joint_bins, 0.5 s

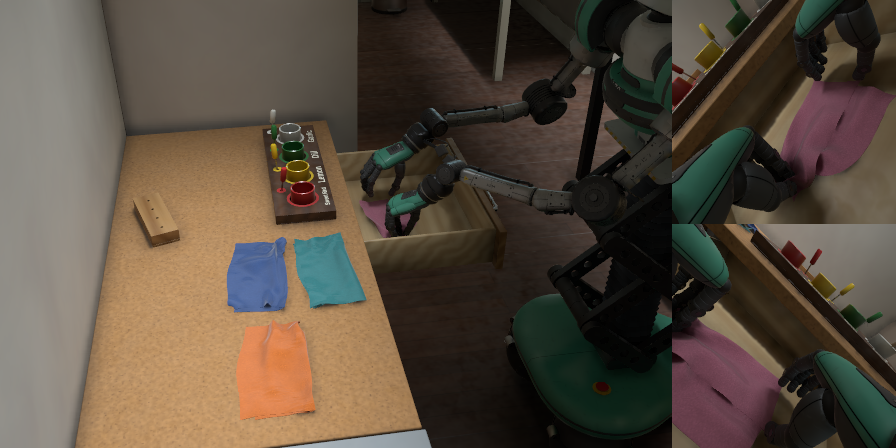R joints 24 21 -18 86 18 -46 5, 614 -205 714, 22 0 -98, 96 21 21, 46, tips 15 17 124, 21 77 126, 4 77 125, -12 77 122, -27 79 109. L joints 48 8 -55 68 18 -53 25, 596 -36 698, 4 1 -100, -91 42 -4, 0, tips 15 -37 125, 19 -50 126, 5 -50 126, -12 -47 122, -28 -49 109. Torso joints 222. Base. Camera 949 1468 1763, -11 -82 -56, -99 14 -1

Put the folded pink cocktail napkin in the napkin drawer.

129 128 128 125 128 132 127 122 128 128 128 128 128 128 128 128 128 128 128 128 128 128 128 128 128 128 128 128 128 128 0 128 128 128 128 128 128 128 128 128 128 128 128 128 128 128 128 128 128 128
